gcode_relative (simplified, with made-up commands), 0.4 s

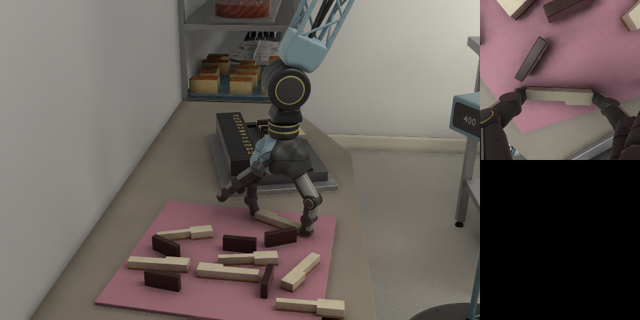R 619 -87 33, 1 -2 -100, 50 -86 2, 106, tips 0 -66 176, 30 126 155, 0 63 179, -30 123 158. Base. Camera 1117 880 610, -36 -85 -39, -92 39 0

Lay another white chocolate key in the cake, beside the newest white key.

G91 G1 X-1.2 Y-2.0 Z24.8 A0.2 B-0.1 C-0.8 S90.7
